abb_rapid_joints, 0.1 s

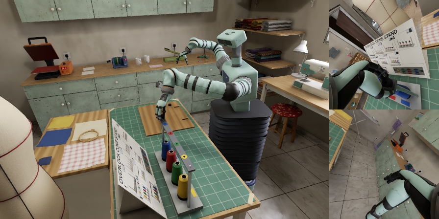R joints 138 116 -105 128 -130 103 -150, 400 -399 1142, 0 -1 -100, 91 -42 0, 81, tips 13 -10 103, 18 89 104, 3 90 105. L joints 94 85 -70 84 107 -120 124, 547 494 1118, 1 -1 -100, -38 -92 1, 28, tips 12 -19 105, 20 -60 105, 5 -60 105. Torso joints 229. Base. Camera 488 1316 1607, 5 -88 -48, -100 -3 -4
T_ROB_R: MoveAbsJ [137.9,115.9,-105.2,128.3,-129.9,103.0,-150.2], vmax, fine, tool0;
T_ROB_R: g_MoveTo 80.6;
T_ROB_R: Set_thumb [12.6,-10.3,103.3];
T_ROB_R: Set_index [17.8,89.0,104.3];
T_ROB_R: Set_middle [3.4,89.6,105.3];
T_ROB_L: MoveAbsJ [94.2,85.3,-70.4,83.7,107.2,-119.9,124.0], vmax, fine, tool0;
T_ROB_L: g_MoveTo 28.1;
T_ROB_L: Set_thumb [12.4,-19.3,104.9];
T_ROB_L: Set_index [20.2,-60.0,105.1];
T_ROB_L: Set_middle [5.5,-60.1,105.5];
Set_torso [229.4];
Set_base [0.0,0.0,0.0];

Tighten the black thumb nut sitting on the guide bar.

T_ROB_R: MoveAbsJ [138.0,116.0,-105.1,128.4,-129.9,103.2,-150.3], vmax, fine, tool0;
T_ROB_L: MoveAbsJ [101.6,79.2,-80.2,75.4,118.1,-134.7,148.7], vmax, fine, tool0;
T_ROB_L: g_MoveTo 20.2;
T_ROB_L: Set_thumb [12.8,-22.9,104.9];
T_ROB_L: Set_index [20.2,-55.9,105.6];
T_ROB_L: Set_middle [5.5,-55.0,105.5];
Set_base [-0.1,-0.1,0.0];
